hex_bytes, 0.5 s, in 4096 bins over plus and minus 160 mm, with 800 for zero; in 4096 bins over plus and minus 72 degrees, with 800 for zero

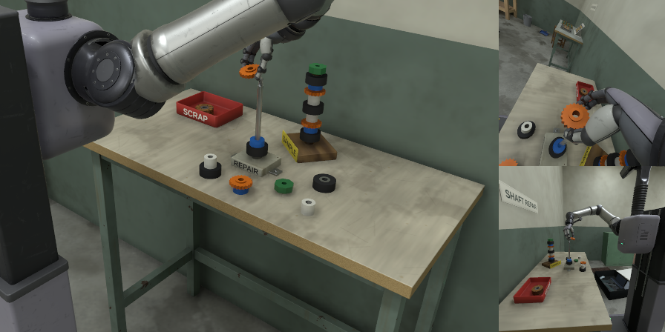R 23 363 1075, -31 94 -13, -39 0 92, 40, tips 12 13 104, 21 68 105, 5 63 105, -8 35 48. Base. Camera 1396, 2 48 87, 100 -4 0

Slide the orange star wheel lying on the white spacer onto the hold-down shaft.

7917FE7F3800800800AF28008008008008008007FF80C80580080D7F1800800800
